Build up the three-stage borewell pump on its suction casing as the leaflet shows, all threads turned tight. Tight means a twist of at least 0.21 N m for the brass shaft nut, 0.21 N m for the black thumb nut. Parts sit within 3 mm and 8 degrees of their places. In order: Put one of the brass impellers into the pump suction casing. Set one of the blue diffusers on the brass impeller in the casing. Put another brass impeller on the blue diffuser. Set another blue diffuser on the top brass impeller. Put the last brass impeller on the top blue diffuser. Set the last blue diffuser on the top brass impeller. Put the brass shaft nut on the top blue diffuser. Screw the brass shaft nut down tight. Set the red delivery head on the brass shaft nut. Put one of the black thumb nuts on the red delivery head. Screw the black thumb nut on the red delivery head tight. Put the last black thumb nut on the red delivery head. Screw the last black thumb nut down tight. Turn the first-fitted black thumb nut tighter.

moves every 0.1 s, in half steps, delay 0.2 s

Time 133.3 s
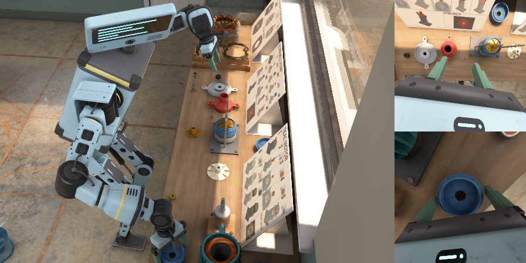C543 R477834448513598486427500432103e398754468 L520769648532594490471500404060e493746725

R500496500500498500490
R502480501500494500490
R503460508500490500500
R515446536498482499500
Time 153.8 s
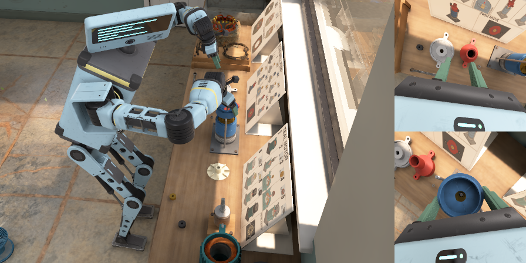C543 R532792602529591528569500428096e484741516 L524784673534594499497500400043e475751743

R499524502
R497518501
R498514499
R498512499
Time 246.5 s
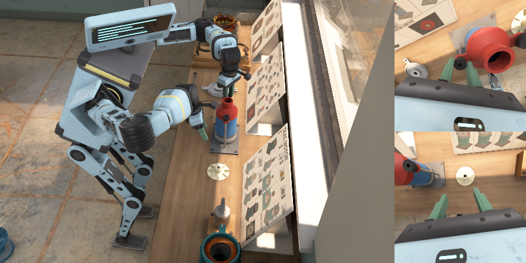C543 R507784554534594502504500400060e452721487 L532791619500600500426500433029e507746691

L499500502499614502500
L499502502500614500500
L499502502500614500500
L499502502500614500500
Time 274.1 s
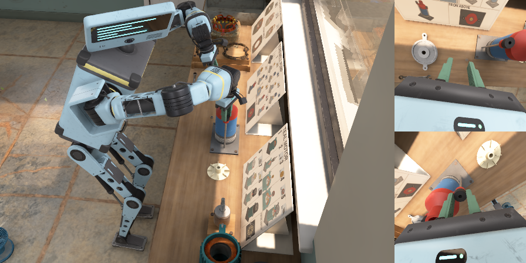C543 R530789584501600500441500419028e482720526 L521784653533594491475500403035e487746732

R500500500500504500500
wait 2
R500498500500502500510
R500498500500502500507
R500496500
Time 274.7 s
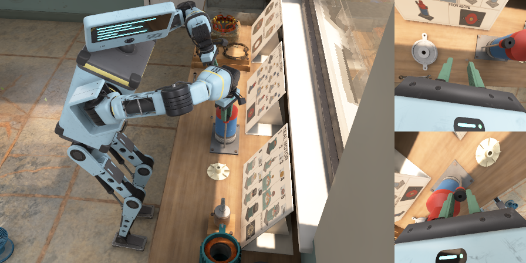C543 R530789584501600500437500422028e482720527 L521784653533594491475500403035e487746732

R500496500
R500494500
R500490500501502498500
R496472498503502493500
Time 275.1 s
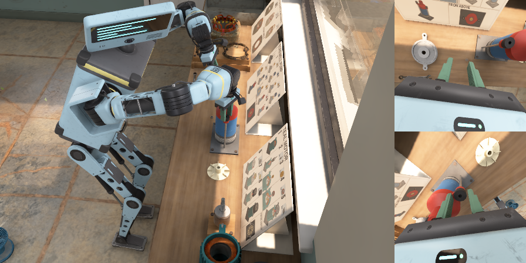C543 R530789584501600500436500423035e482719527 L521784653533594491475500403035e487746732

R488452497503500486500
R461442489505500483500
R434442482506500479500
R420444478507500477500
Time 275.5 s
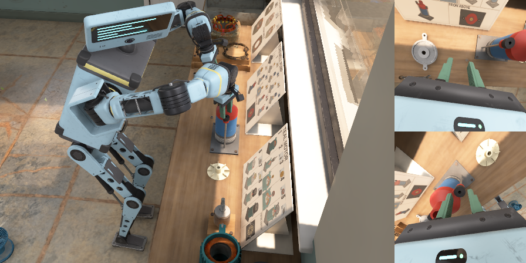C543 R529783584506600501436505423035e479715524 L521784653533594491475500403035e487746732

R421450481506500479500
R437462485504500484500e456490450
R459474490502500490500e478510463
R481490494e493512480
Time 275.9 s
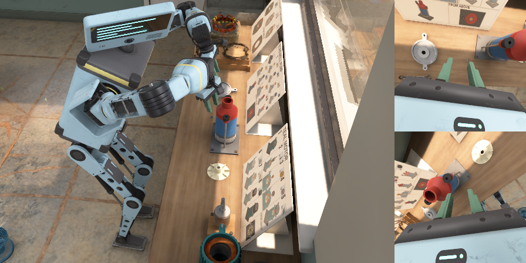C543 R513771580523597506438519424035e465706510 L520784653533594491475500403035e487746732

hold
R500500500
hold
hold
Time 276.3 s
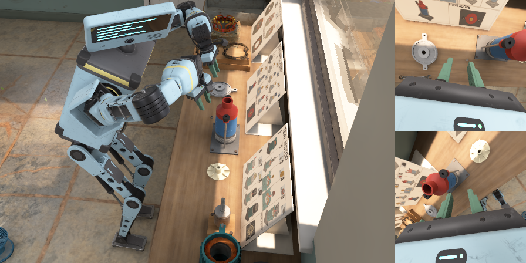C543 R508768579528596507439523424035e463707505 L521784653533594491476500403035e487746732

hold
hold
hold
hold
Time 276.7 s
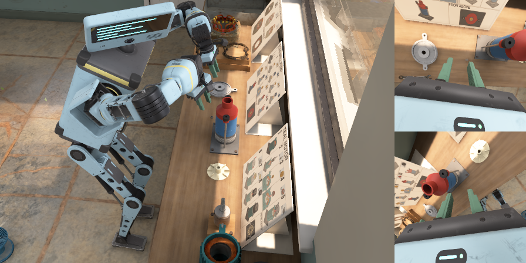C543 R508768579527596507439523424035e463707505 L521784653533594491475500403035e487746732

hold
hold
hold
hold
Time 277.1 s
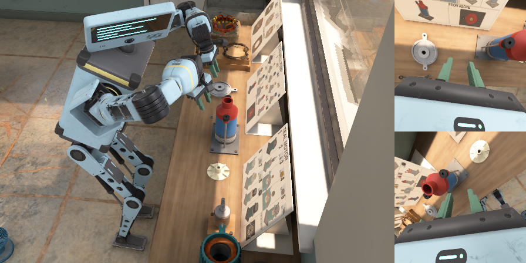C543 R508768579527596507439523424035e463707505 L521784653533594491475500403035e487746732

done
